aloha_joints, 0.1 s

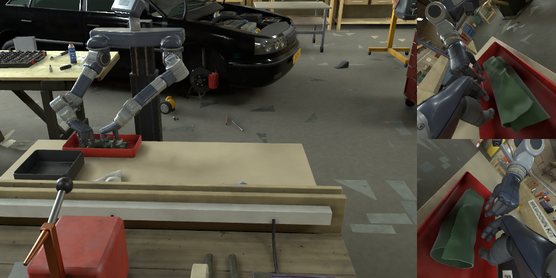R joints 33 49 -45 69 68 -79 -67, 586 -163 866, 17 4 -98, 26 96 9, 20, tips 15 29 125, 24 64 125, 6 65 125, -9 41 66, -21 39 60. L joints 9 90 -119 54 -30 39 102, 587 -52 867, 15 -8 -98, 0 100 -9, 10, tips 15 -29 124, 15 -64 125, 6 -44 74, -10 -40 66, -22 -39 60. Torso joints 559. Base. Camera 2356 537 1744, -90 -5 -43, -5 100 -1
[0.158, 1.568, -2.076, 0.945, -0.526, 0.673, 1.778, 0.10, 0.015, -0.029, 0.124, 0.015, -0.064, 0.125, 0.006, -0.044, 0.074, -0.010, -0.040, 0.066, -0.022, -0.039, 0.060, 0.584, 0.849, -0.777, 1.199, 1.182, -1.387, -1.171, 0.21, 0.015, 0.029, 0.125, 0.024, 0.064, 0.125, 0.006, 0.065, 0.125, -0.009, 0.041, 0.066, -0.021, 0.039, 0.060, 0.559, 0.000, 0.000, 0.000]

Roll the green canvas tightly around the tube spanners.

[0.160, 1.566, -2.101, 0.992, -0.546, 0.608, 1.789, 0.10, 0.015, -0.029, 0.124, 0.015, -0.064, 0.125, 0.006, -0.044, 0.074, -0.010, -0.041, 0.066, -0.021, -0.039, 0.060, 0.600, 0.805, -0.796, 1.243, 1.144, -1.364, -1.175, 0.21, 0.015, 0.029, 0.125, 0.024, 0.064, 0.125, 0.006, 0.065, 0.125, -0.009, 0.041, 0.066, -0.021, 0.039, 0.060, 0.559, 0.000, 0.000, 0.000]
